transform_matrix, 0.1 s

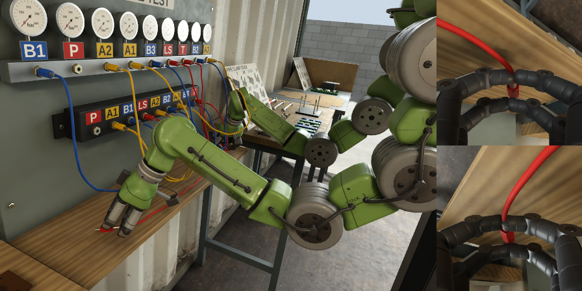R 592 -309 27, 33 -36 -87, 75 66 1, 0, tips 18 -11 130, 18 0 128, -18 5 132, -18 -5 132. L 584 300 28, 42 26 -87, -53 85 -1, 0, tips 18 11 130, 18 -3 130, -18 -5 133, -18 5 132. Base. Camera 176 708 452, 37 -86 -36, -90 -43 10
right matrix: -0.579 0.747 0.327 0.592 0.654 0.665 -0.360 -0.309 -0.486 0.005 -0.874 0.027; gripper: 0.000; thumb: 0.018 -0.011 0.130; index: 0.018 0.000 0.128; middle: -0.018 0.005 0.132; ring: -0.018 -0.005 0.132
left matrix: -0.738 -0.531 0.417 0.584 -0.465 0.847 0.256 0.300 -0.489 -0.005 -0.872 0.028; gripper: 0.000; thumb: 0.018 0.011 0.130; index: 0.018 -0.003 0.130; middle: -0.018 -0.005 0.133; ring: -0.018 0.005 0.132
base: 0.000 0.000 0.000

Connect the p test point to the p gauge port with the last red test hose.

right matrix: -0.591 0.735 0.332 0.579 0.644 0.678 -0.354 -0.307 -0.485 0.004 -0.874 0.028; thumb: 0.018 -0.003 0.125; index: 0.018 -0.010 0.121; middle: -0.018 -0.014 0.119; ring: -0.018 0.014 0.120
left matrix: -0.747 -0.516 0.420 0.572 -0.452 0.857 0.248 0.298 -0.488 -0.005 -0.873 0.029; gripper: 0.001; thumb: 0.018 0.006 0.127; index: 0.018 0.007 0.125; middle: -0.018 0.009 0.124; ring: -0.018 -0.008 0.124
